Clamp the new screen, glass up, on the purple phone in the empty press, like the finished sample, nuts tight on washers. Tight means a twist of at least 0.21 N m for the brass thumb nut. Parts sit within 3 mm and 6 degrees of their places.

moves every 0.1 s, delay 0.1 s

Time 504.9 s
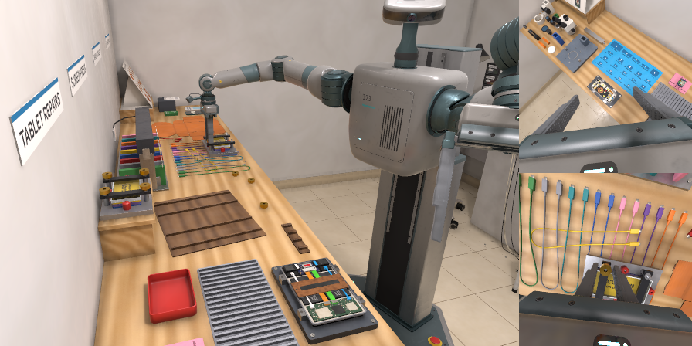C524 R442638668500600500464500593036e526556675 L576567343481588456408500539128e671502394

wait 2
R501499500500488500500e500503500
R501499500500474500500
R501499500500455500500
R501498500500441500500e500502500
R501498500500432500500
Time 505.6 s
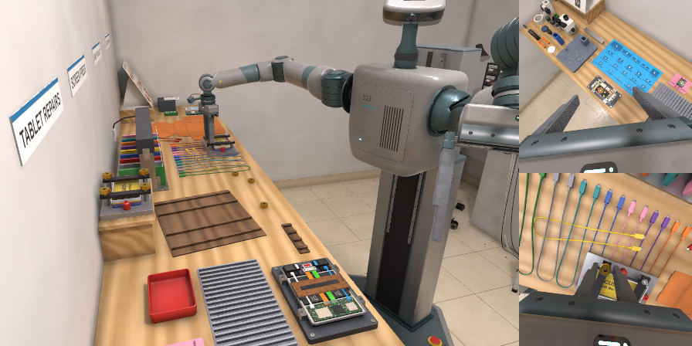C524 R442638668500600500444501583036e526556675 L576567343481588456408500539128e671502394

R501499500500428500500
R501499499500426500500e500501500
R501499499500426501500
R501499499500425501500e501504501
R501498500500425500500
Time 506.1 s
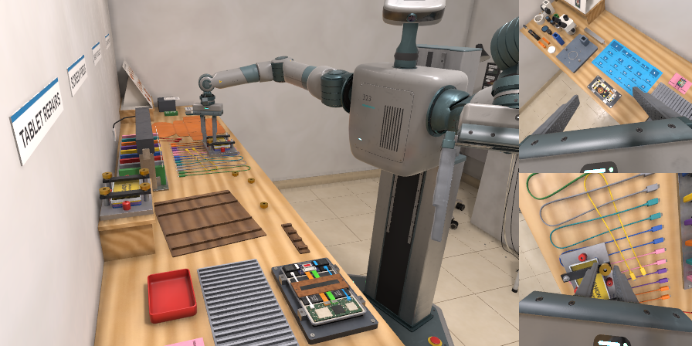C524 R442638668501600500401501512036e526557675 L576567343481588456408500539128e671502394

R501498500500425500500
R501499500500426500500
R501499500500426500500e499501500
R502499500499425500500
R501498500499425500500
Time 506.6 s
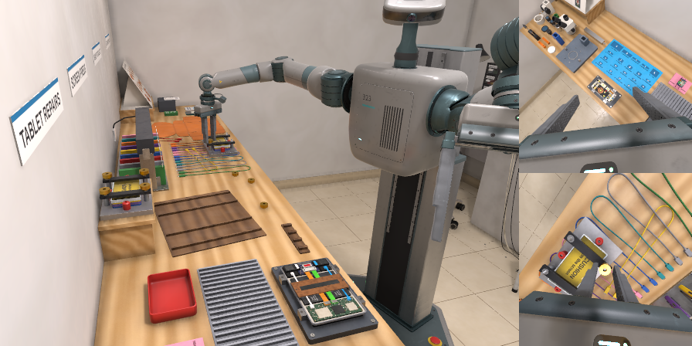C524 R442638668500600500445501416036e526557675 L576567343481588456408500539128e671502394

R502499500500425500500e501503501
R501499500500426500500
R501499500500426500500
R501499500500425500500e499502500
R501499500499425500500
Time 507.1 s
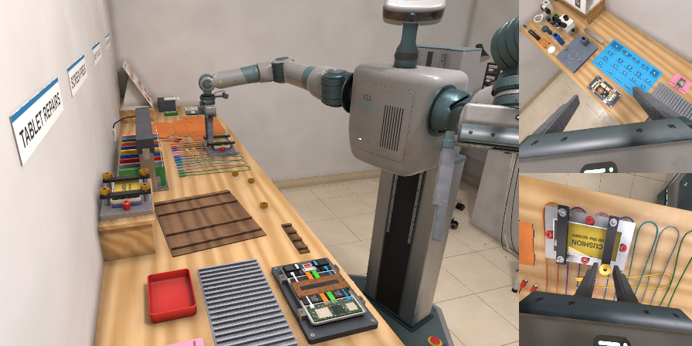C524 R442638668500600500542500409036e526557675 L576567343481588456408500539128e671502394

R501498500499425500500
R501498500500426500500e500503501
R501498500500426500500
R501499500500425500500
R501499500500425500500
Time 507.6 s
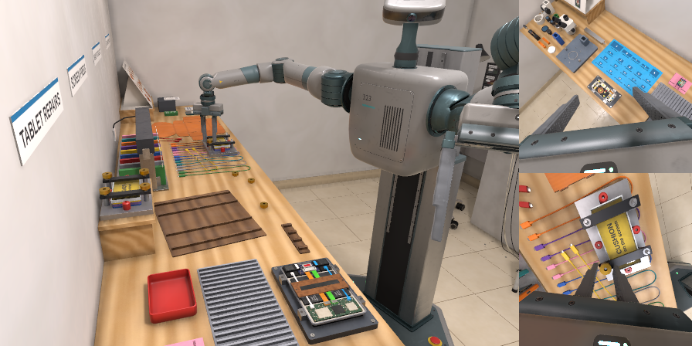C524 R442638668500600500599500488036e526558675 L576567343481588456408500539128e671502394

R501499500500425500500e499500500
R501499500500425500500
R501499500500427500500e499502500
R501499500500436500500
R501498500500447500485
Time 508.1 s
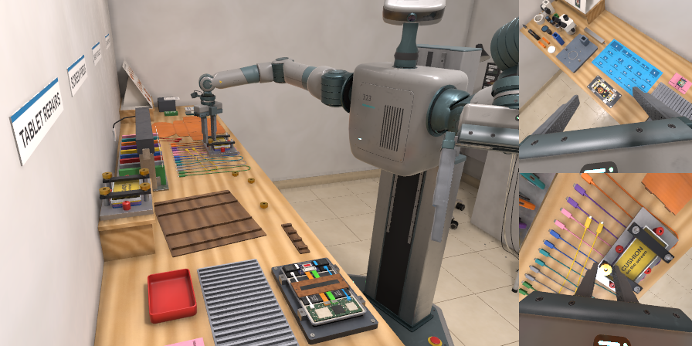C524 R442638668500600500562500578036e526558675 L576567343481588456408500539128e671502394

R501498500500464500500
R501498499499479500500
hold
R501498499500497500492
R501498499500499500500
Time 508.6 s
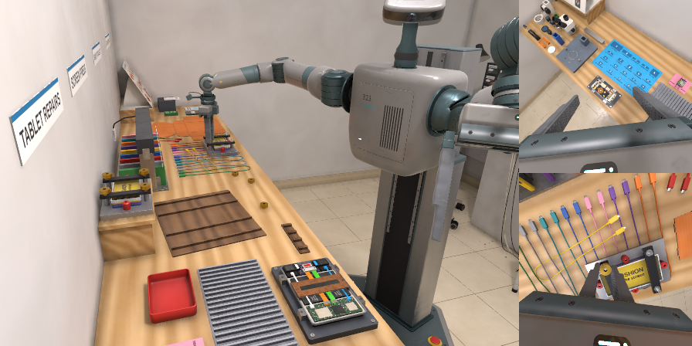C524 R443638668500600500518500598027e526558675 L576567343481588456408500539128e671502394

hold
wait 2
R501498499500512500500e499502500
R501498499500527500500
R501498499500546500500e500502500
R501498499500559500500
